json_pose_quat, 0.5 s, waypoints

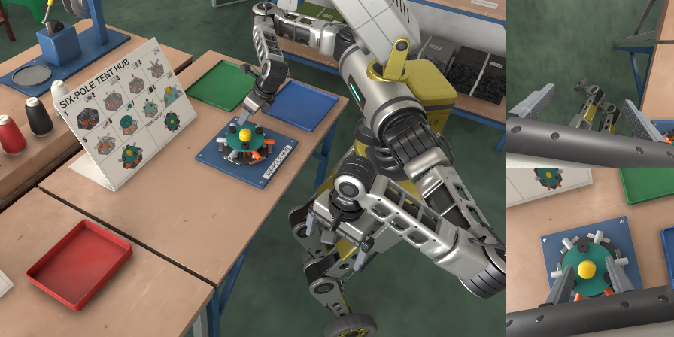R 354 -199 133, 31 -26 -91, -64 -77 0, 51. L 271 377 240, 0 0 -100, 60 -80 0, 110. Base. Camera 558 859 997, -15 -68 -71, -98 18 4
{"right": {"position": [0.354, -0.199, 0.133], "rotation": [0.070, 0.919, -0.336, 0.196], "gripper": 0.051}, "left": {"position": [0.271, 0.377, 0.240], "rotation": [0.001, 0.948, 0.318, -0.001], "gripper": 0.110}, "base": [0.000, 0.000, 0.000]}

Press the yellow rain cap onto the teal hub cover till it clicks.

{"right": {"position": [0.334, -0.290, 0.167], "rotation": [0.070, 0.919, -0.337, 0.194], "gripper": 0.076}}
